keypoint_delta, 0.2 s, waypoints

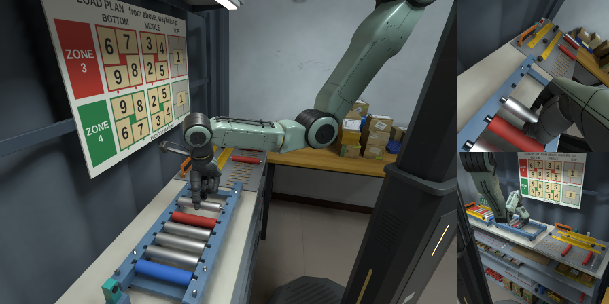R -83 443 584, -8 94 -33, 26 34 90, 13, tips 20 34 148, 21 77 150, 9 54 75, -13 51 68. Base. Camera 1385, 1 41 91, 100 -2 0

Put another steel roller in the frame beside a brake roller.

R500512500504504512497496489t501514496i502485495m500500500r500499500 B500500500
